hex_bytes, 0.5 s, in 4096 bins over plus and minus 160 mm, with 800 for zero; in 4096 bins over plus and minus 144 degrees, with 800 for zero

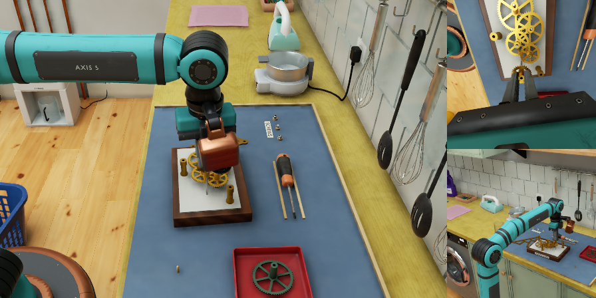R -32 551 686, 0 100 0, 98 0 21, 12. Camera 694, 0 61 80, 100 -1 0

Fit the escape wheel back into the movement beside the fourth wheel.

8087FE83E800800800EAE
